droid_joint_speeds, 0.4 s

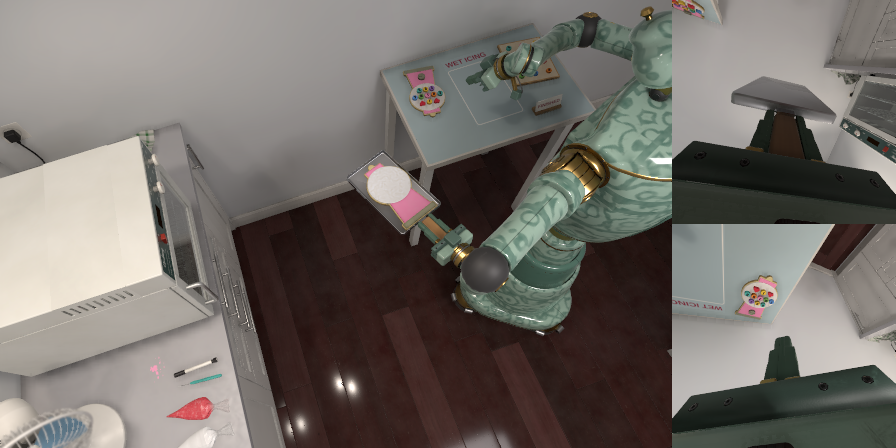R joints 72 12 -75 110 75 -120 113, 476 30 288, 63 13 -76, -21 98 -1, 0. L joints 22 103 -106 129 60 96 -55, 245 444 222, 99 -3 -10, 3 100 0, 28. Torso joints 453. Base. Camera -69 931 1428, 36 -22 -91, -65 -76 -8

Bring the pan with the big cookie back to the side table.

[0.00, 0.01, 0.00, 0.00, 0.00, 0.01, -0.01, 1.00, 0.00, 0.00, 0.00, 0.01, 0.01, -0.01, 0.00, 0.84, 0.000, -0.143, -0.141, -0.263]
